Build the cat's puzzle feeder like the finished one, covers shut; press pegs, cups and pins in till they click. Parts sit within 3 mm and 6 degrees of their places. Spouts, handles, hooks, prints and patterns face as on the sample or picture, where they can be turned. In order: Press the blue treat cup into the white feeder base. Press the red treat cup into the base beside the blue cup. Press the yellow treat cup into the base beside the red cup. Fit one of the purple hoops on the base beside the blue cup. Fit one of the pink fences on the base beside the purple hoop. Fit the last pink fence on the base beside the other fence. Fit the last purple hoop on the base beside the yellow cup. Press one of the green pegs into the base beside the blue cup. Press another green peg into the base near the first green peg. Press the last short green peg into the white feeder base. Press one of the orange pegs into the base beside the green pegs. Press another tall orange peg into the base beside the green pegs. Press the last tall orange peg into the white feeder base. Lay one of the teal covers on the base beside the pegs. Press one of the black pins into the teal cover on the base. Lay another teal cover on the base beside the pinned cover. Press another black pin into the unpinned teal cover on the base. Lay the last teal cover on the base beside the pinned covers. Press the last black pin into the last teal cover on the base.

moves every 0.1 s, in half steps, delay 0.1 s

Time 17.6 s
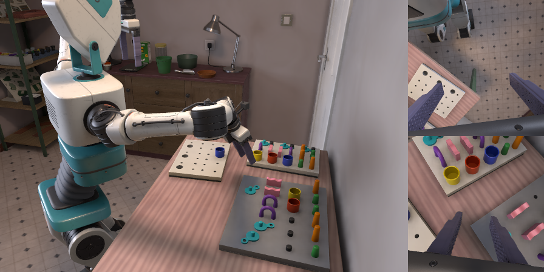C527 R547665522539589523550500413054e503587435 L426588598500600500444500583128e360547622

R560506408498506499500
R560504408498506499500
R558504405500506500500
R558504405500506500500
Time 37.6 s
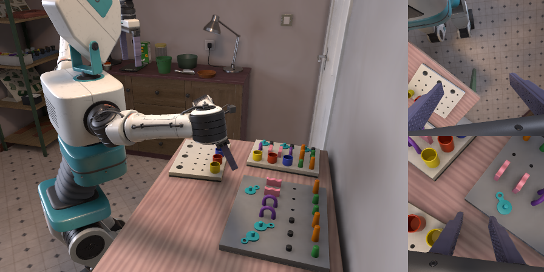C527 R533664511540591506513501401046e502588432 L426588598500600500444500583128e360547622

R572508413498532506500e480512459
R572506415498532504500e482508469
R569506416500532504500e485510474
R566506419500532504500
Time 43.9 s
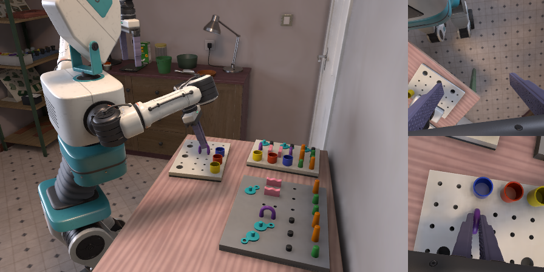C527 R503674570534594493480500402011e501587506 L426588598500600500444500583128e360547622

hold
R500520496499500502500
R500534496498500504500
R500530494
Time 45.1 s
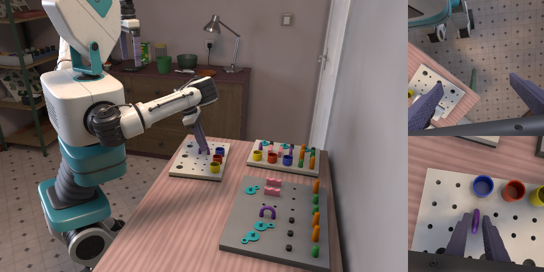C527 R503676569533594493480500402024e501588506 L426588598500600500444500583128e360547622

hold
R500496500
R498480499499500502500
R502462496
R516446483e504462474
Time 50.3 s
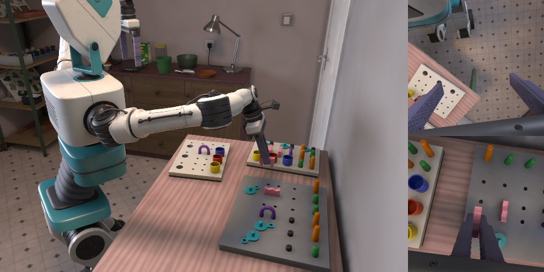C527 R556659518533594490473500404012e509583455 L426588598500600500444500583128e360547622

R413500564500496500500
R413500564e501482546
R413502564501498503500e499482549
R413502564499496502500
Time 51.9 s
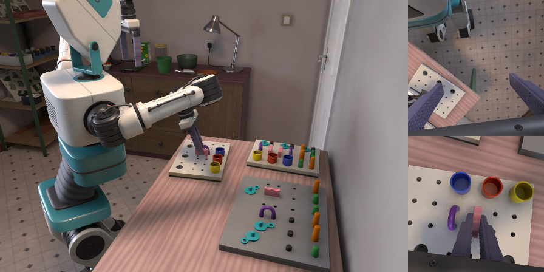C527 R500676559534594493480500402012e504585499 L426588598500600500444500583128e360547622

hold
R500500500
hold
R500506500
R501512503
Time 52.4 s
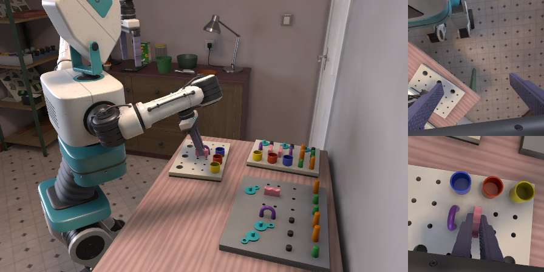C527 R500676559534594493480500402012e504585499 L426588598500600500444500583128e360547622

R501518503
R500516500
R500510500
hold
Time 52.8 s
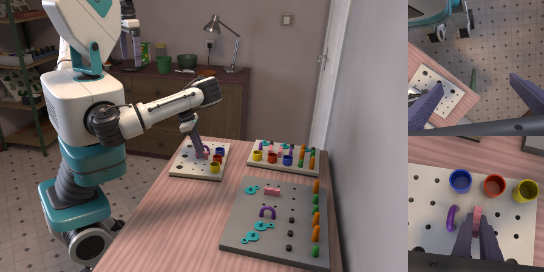C527 R500679559534594493480500402012e504587500 L426588598500600500444500583128e360547622

hold
hold
R499520497499500502500
R500532496498500504500
R498528495
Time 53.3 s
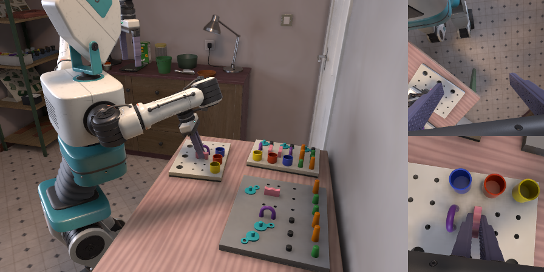C527 R500681559534594493480500402012e504588500 L426588598500600500444500583128e360547622

R498524495498500504500
hold
hold
R499514497499500502500
R500504500499500502512
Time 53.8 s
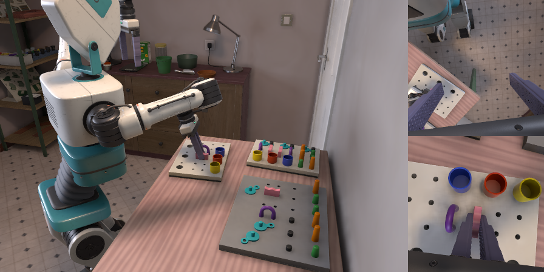C527 R500681559534594493480500402012e504588500 L426588598500600500444500583128e360547622

R500502500
hold
R500502500502500501500
hold
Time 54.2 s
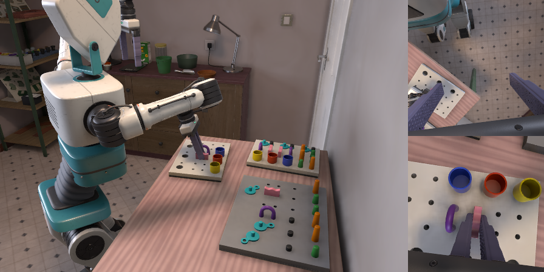C527 R500681559533594493480500402024e504588500 L426588598500600500444500583128e360547622

R500500500500500500500
R500496500
R498480499499500502500
R501458498
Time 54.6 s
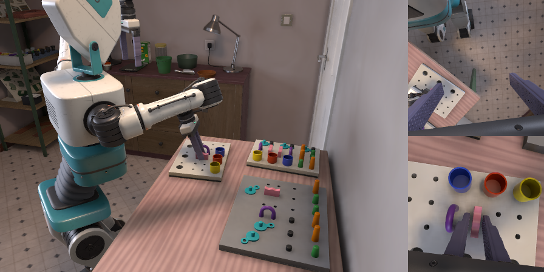C527 R500681559533594493480500402024e504588500 L426588598500600500444500583128e360547622

R506432492499500502500
R517418481
R539438458
R561470436500504500500
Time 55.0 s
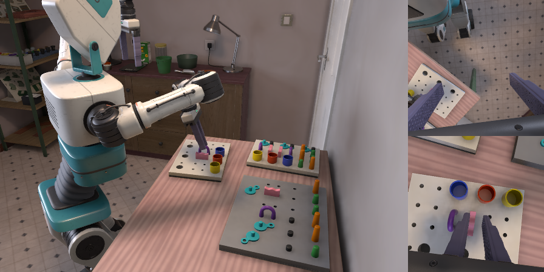C527 R503666556532594493480499402024e505581494 L426588598500600500444500583128e360547622

R573492426e518492414
R576502425501504498510
R574506425
R575506423498504499500
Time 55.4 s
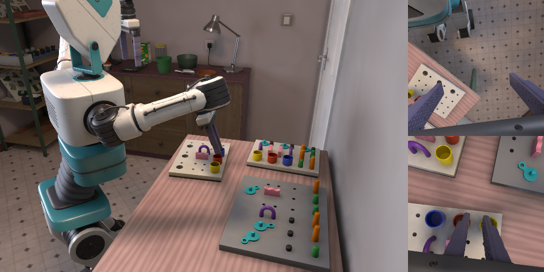C527 R519664539532594493477500403024e508579475 L426588598500600500444500583128e360547622

R575506423
R575506423500504500500
R574504425501504498500e492510430
R574504425499504497500e489508437
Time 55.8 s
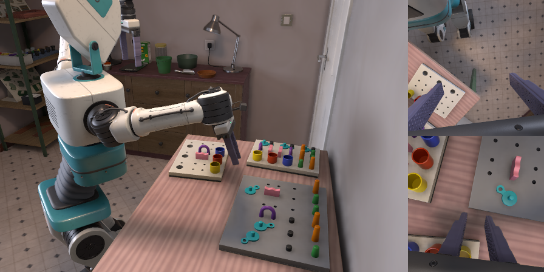C527 R538665520532594492474500403034e508583453 L426588598500600500444500583128e360547622

R574504425e489512443
R577504423498504499500e488512450
R574504425
R570506429
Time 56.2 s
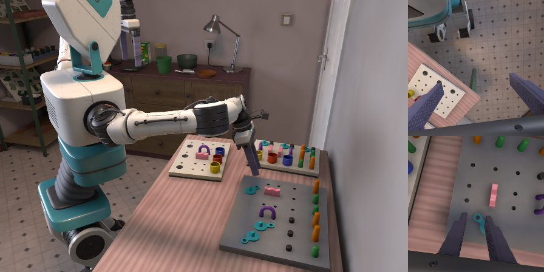C527 R552666505532594491472500404034e506585444 L426588598500600500444500583128e360547622

R555504445501502498500
R537502463501504498500
R518500482
hold
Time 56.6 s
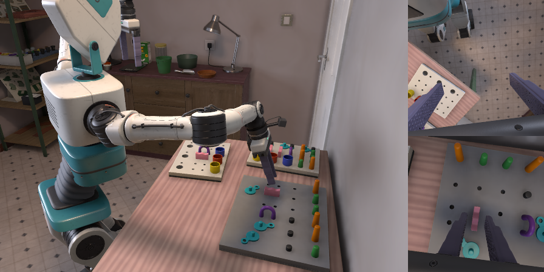C527 R563667494532594490471500404034e504588437 L426588598500600500444500583128e360547622

R500500500
hold
R500502500
R499518502
R501538503
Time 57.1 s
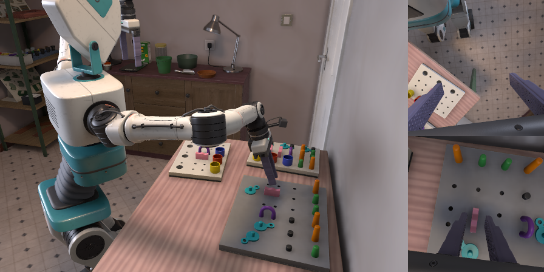C527 R563668494533594490471500404034e504588437 L426588598500600500444500583128e360547622

R501550503
R499552502
R500542500
R501530498
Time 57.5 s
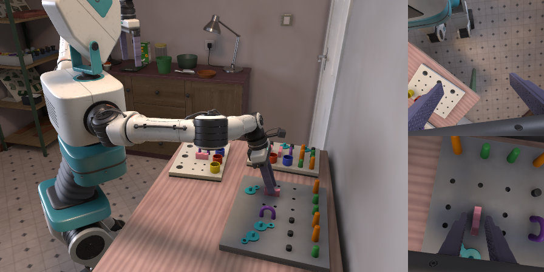C527 R563679495532594490471500404034e506592439 L426588598500600500444500583128e360547622

R500516500
hold
hold
R500498500500500500466
hold
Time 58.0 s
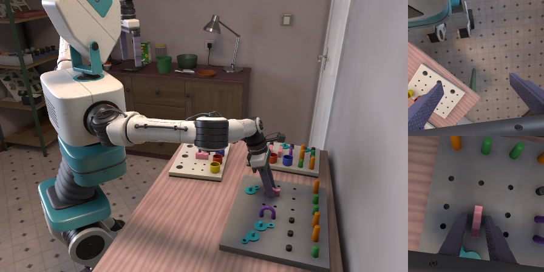C527 R563681495533594490471500404034e506593440 L426588598500600500444500583128e360547622

hold
hold
hold
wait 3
R500480500e498488499
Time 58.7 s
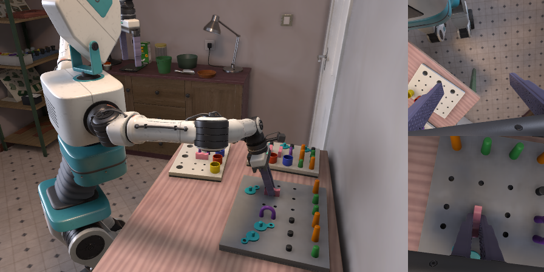C527 R563681495532594490471500404012e506593439 L426588598500600500444500583128e360547622

R500456500e495478496
R497426501
R491410505
R468422526500498500500
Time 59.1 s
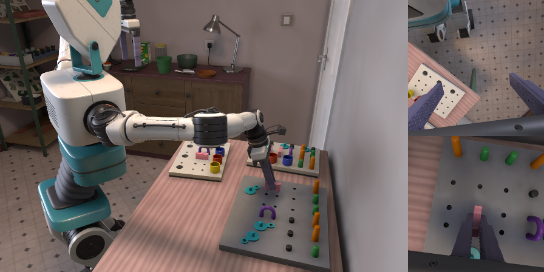C527 R563669495533594491471501404012e504588437 L426588598500600500444500583128e360547622

R443446548
R425474562497498501500e506476528
R419492566499496502500e508476538
R416500567500496500500
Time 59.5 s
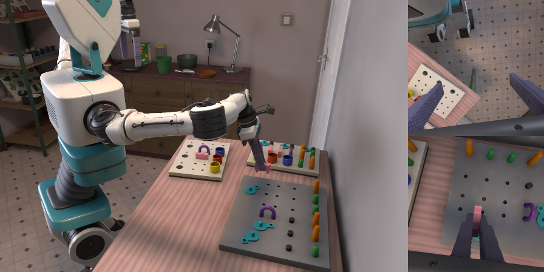C527 R550659506533594490473500404012e505583443 L426588598500600500444500583128e360547622

R415502569500496500500
R415502569
R416502567501496503500
R418500568501496503500e505482571
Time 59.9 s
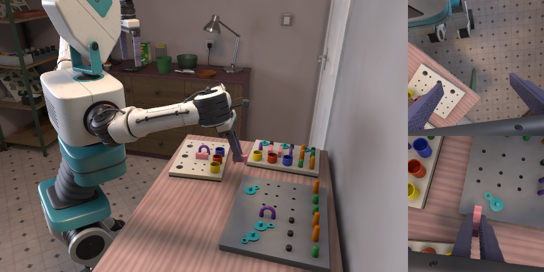C527 R533659519534594491475500403012e507580452 L426588598500600500444500583128e360547622

R416500567499496502500e502480579
R415500569e499482582
R415502569502496501500e494486584
R418508568502496501500e489490584
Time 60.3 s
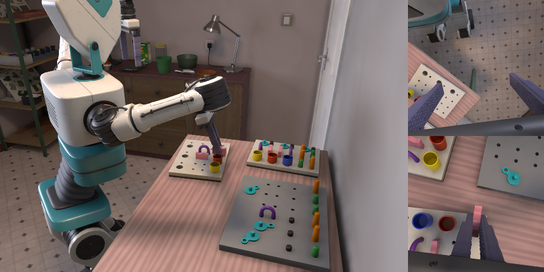C527 R515659534534594492477499403012e508576469 L426588598500600500444500583128e360547622

R425522562502496501500
R448550543
R474574522
R493570508
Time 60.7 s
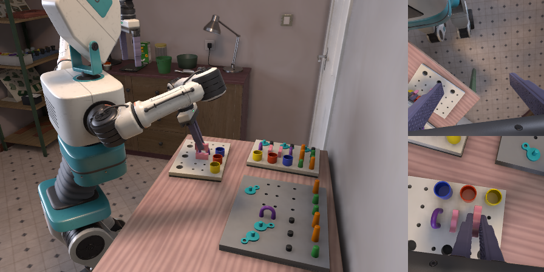C527 R498667547534594493480500402012e506579489 L426588598500600500444500583128e360547622

R499548502
R500524500
R500506500
hold
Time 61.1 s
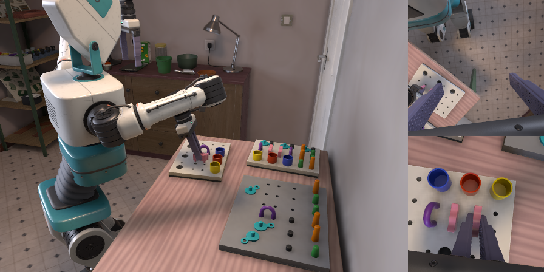C527 R498676548534594494480501402012e506583491 L426588598500600500444500583128e360547622

hold
R500506500
R500514500
R500518500
R500516500
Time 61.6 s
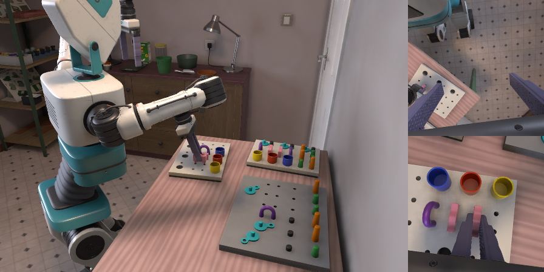C527 R498677548534594493480500402012e507584491 L426588598500600500444500583128e360547622

R500510500
R500506500
hold
R500504500499500502500
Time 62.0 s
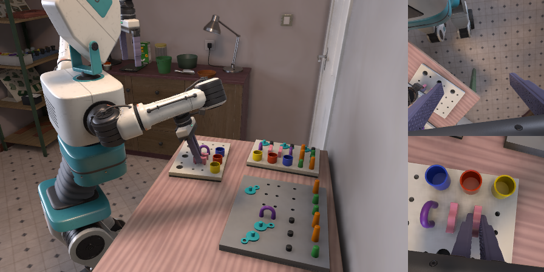C527 R498679548534594494480501402012e507585492 L426588598500600500444500583128e360547622

hold
hold
R499520497499500502500
R498532495498500504500
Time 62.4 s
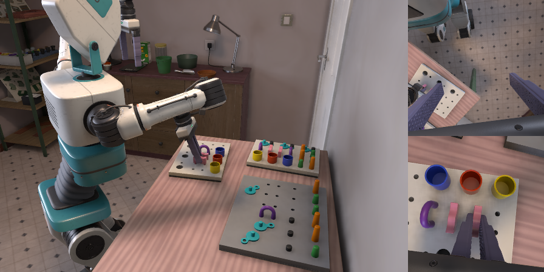C527 R498680548533594493480500402012e507586492 L426588598500600500444500583128e360547622

R498528495
hold
hold
R499512497499500502500
